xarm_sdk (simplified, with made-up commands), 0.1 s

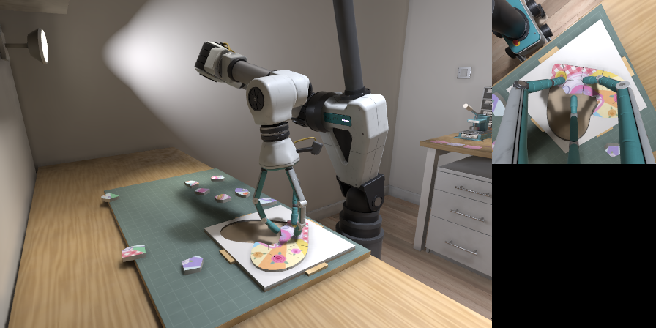R 433 196 841, -11 9 -99, 85 53 -5, 42, tips 0 -28 199, 24 14 199, -24 14 199. Base. Camera 770 706 1169, -40 -87 -28, -90 43 -3
arm.set_servo_cartesian([433.1, 195.7, 841.4, -177.1, -7.7, 121.8])
arm.set_gripper_position(205)
arm.move_thumb(0.0, -27.6, 199.1)
arm.move_index(23.8, 13.7, 199.3)
arm.move_middle(-23.9, 13.7, 199.4)
base.move(0.0, 0.0, 0.0)

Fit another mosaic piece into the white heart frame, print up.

arm.set_servo_cartesian([433.1, 195.8, 842.5, -177.1, -7.7, 121.8])
arm.set_gripper_position(215)
arm.move_thumb(0.0, -28.0, 199.0)
arm.move_index(24.7, 14.7, 199.2)
arm.move_middle(-24.8, 14.7, 199.4)
